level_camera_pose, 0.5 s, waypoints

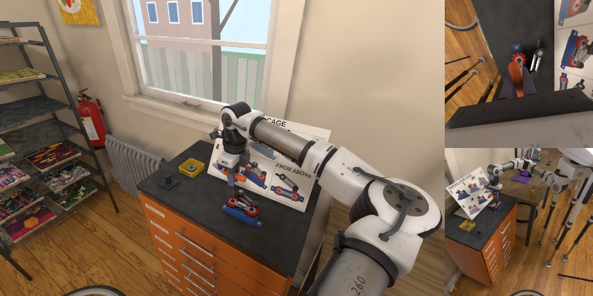R 35 443 493, 0 100 1, 52 0 85, 15. Base. Head -8 33. Camera 593, 0 55 84, 100 0 0
R509611373500600501552500585015 B500500500 E500500

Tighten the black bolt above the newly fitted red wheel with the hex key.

R509611373500600501442499581000
